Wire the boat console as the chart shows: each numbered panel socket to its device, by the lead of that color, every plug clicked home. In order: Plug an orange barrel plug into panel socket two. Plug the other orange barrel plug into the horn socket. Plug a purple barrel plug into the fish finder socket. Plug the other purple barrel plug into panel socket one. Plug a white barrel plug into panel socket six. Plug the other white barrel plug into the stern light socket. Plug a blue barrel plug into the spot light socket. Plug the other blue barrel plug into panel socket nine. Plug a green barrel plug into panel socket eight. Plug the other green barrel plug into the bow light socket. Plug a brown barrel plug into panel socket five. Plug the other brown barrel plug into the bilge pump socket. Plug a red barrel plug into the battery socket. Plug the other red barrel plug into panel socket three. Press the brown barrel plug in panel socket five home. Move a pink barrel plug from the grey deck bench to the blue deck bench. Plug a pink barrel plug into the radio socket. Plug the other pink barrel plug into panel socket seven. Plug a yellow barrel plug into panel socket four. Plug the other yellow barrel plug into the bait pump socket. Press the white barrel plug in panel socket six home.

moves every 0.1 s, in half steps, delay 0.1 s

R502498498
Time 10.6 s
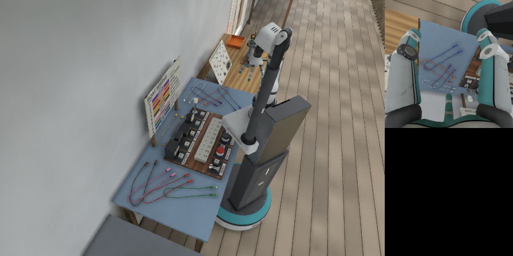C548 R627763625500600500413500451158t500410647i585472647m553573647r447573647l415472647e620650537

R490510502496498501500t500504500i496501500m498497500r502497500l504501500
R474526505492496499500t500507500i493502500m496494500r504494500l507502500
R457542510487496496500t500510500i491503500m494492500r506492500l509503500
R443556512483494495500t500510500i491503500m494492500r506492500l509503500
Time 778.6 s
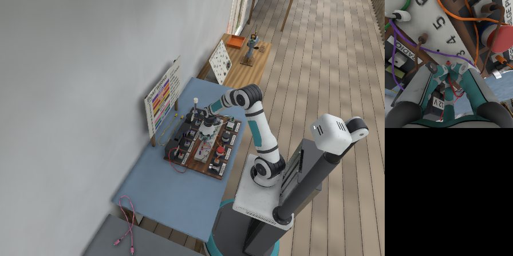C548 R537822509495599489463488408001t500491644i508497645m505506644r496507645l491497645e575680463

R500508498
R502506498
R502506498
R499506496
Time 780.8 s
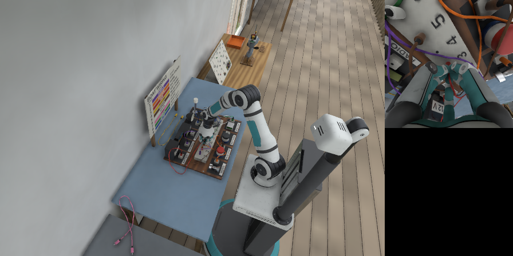C548 R537826508495599489463488408001t500491644i508497645m505506644r495507644l491497645e574682465

R502496498t500487503i513496503m508512503r491511503l488496503
R502492500t500487504i514496504m509513504r491512504l486496504
R502492500t500495501i507498502m504506502r496506502l493498502
R502492500i502500500r499501500l498500500
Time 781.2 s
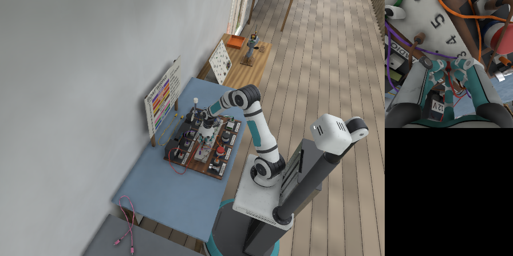C548 R537825508495599489463488408029t500477647i521493647m513518647r487518647l478493647e574682464

R502488500t500501500m499499500l501500500
R502482498t500501500
R502474498l501500500
R502462498
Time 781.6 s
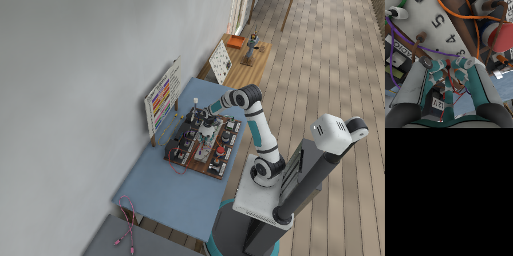C548 R537822508495599489463488408027t500478647i521493646m513517647r487518646l479493647e575680462

R503456504500500498500t500498500i501499500m501502500r499501500l498500500
R513468528504500497500t500495500i505498500m503505500r497504500l495498500
R524484555509500496500t500494500i506498500m504505500r497505500l494498500
R526492566511500496500
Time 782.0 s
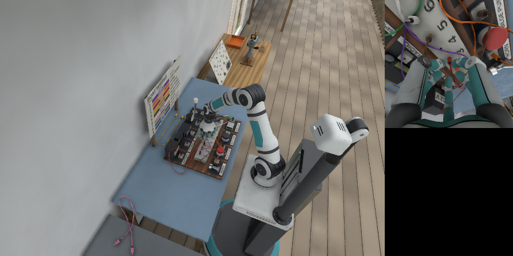C548 R539815513496600491463490408033t500475647i523492646m514520647r485520646l477492647e577677460

R526492562511498494500
R522492551509498494500
R517494538508500497500
R510496521506502499500
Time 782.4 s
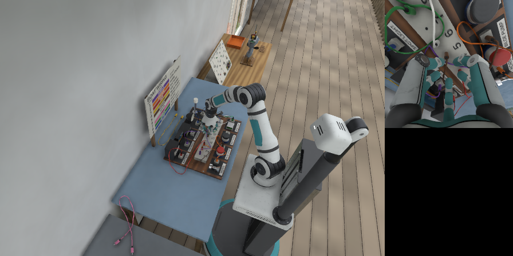C548 R544814526500600498464498407040t500472647i527491646m516522647r484523646l473491647e579679464

hold
hold
hold
R502498498
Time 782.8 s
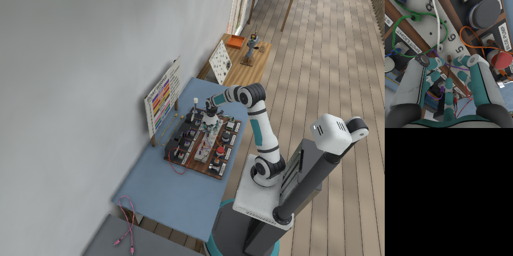C548 R544814528500600500463500407040t500472647i527491647m516523647r484523646l473491647e579679464

hold
hold
R502498498
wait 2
R501518496t500502500i499501500m499499500r500499500l502500500
R501536496t500505498i494502498m496495498r503495498l507502497
R502540498t500514493i481506490m488483490r512484490l520507489
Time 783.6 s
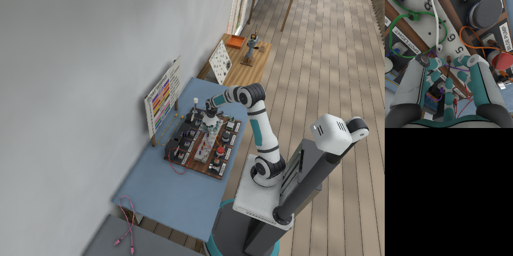C548 R544817527500600500463500407038t500473647i526492646m516522647r484522646l474491647e579680465

R502534500t500502500i499500500m499498500r501499500l502501500
R504528497t500498501i502499501m501501501r499502501l497499501
R504522497t500504499i494502498m496495498r504495498l505502498
R502514498t500499502i502499503m501501503r499502503l498499503
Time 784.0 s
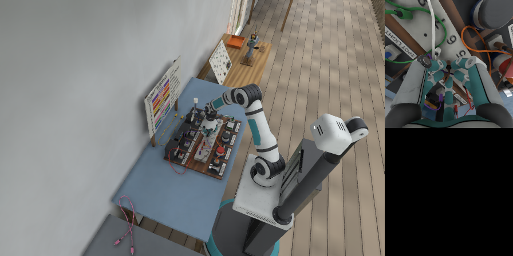C548 R544825527500600500463500407024t500479644i519494644m511515644r488516644l482494643e577684469

R500508500t500500502i501500503m500501503r500501503l498499503
Rt500500502i502499503m501501503r499501503l498499503
Rt500503501i497501501m498497501r502497501l502501501
Rt500504500i496501500m497496500r503496500l503501501
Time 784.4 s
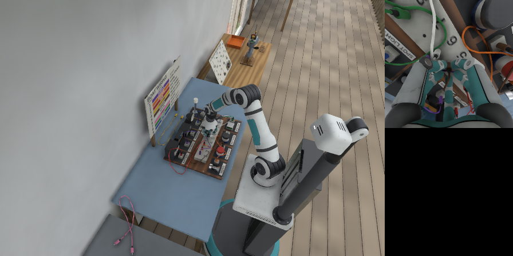C548 R544826527500600500463500407023t500480646i519494646m511515647r488517647l482494646e576685470

R502500500t500504500i496502500m497496500r503496500l504501501
Rt500505500i495502500m497495500r503495500l504501500
Rt500504500i495502500m497496500r503496500l505501500
Rt500505500i495501500m499499500r503495500l505501500
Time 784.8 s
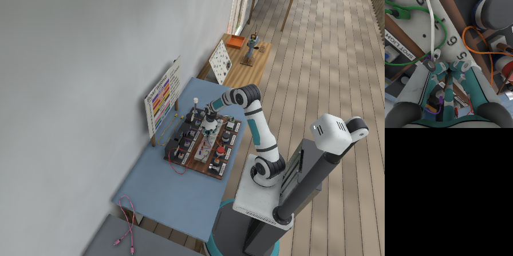C548 R544826527500600500463500407012t500485647i514496647m508510647r491512647l486496647e576685470

R502500500t500499500i499500500m500500499r504495500l505501500
R502504500t500499500i500500499r504495499l501500499
R502508498t500507496i490503494m493490494r506492494l510503494
R502510498t500509496i488504494r506492493l510503494
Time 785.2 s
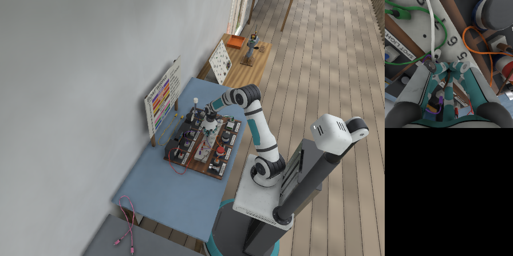C548 R544826527500600500463500407010t500485647i514496647m508510647r494509648l488496647e576685470

Rt500509496i487504494m492490494r507491493l511504494
R502510498t500509495i487504493m492489493r507490492l512504493
R502512498t500510495i486505492m492488492r508489492l514504492
R502512498t500511494i485505491m491487491r509488491l515504491
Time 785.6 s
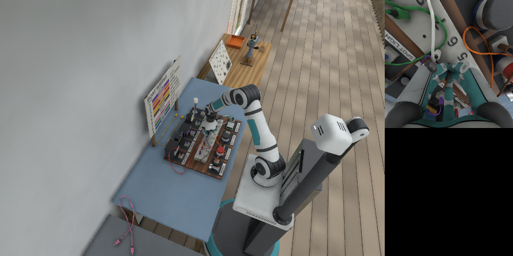C548 R544827527500600500463500407007t500487646i512496647m506509647r494509647l489497647e576686470

R502510498t500511494i484505490m490486490r510487490l516505490
R502500498t500512493i483505489m490485489r510486489l517505489
R502490498t500513493i482506489m489484488r511485488l518505489
R502490498t500509495i487504493m492488492r508489492l513504492
Rt500504498i494502497m496494497r504494497l508502496
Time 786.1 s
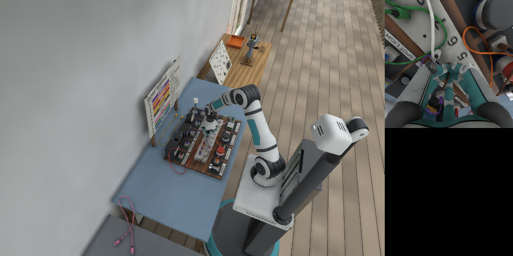C548 R544826527500600500463500407001t500490645i509497645m504506645r495507645l490498646e576685470

Rt500506497i492503496m495493496r505493496l510502495
Ri491503494m494492494r506492494l511503493
Rt500508495i489504493m493491493r507491493l513504492
R502494500t500509495i488504492m493490492r507490492l514504491
Rt500510495i487504492m492489492r508489492l515504491
Rt500511494i486505491m491488491r509488491l516504490
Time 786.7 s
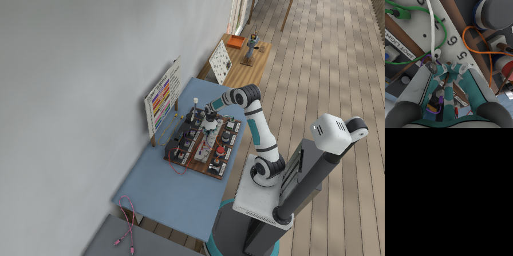C548 R544826527500600500463500407001t500489646i509497646m504506646r495506646l490497646e576685470

Rt500511493i485505490m491487490r509487490l517505489
R502494498t500512493i483506489m490486489r510486489l518505488
Rt500513492i482506488m489485488r511485488l520505487
Rt500514491i481506487m489484487r512484486l521506486
R502502498t500515491i480507486m488483486l522506485
R504506497r512483486
Rt500509493i487505490m492490490r508489490l514504489
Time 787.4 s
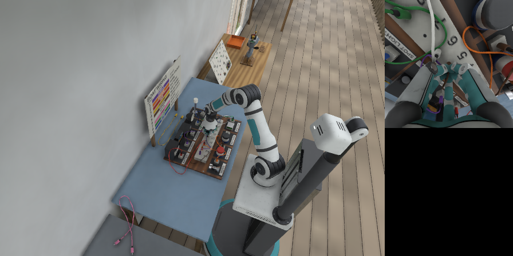C548 R544826527500600500463500407001t500490646i508497646m504506646r495506646l491498646e576685470

R502502498t500497498i501500497m501502497r499502497l500499496
R502500498t500490501i511497501m508510501r493510501l491496500
R502496498t500489502i513496502m509512502r492512502l490496501
R504492497t500490502l490496502
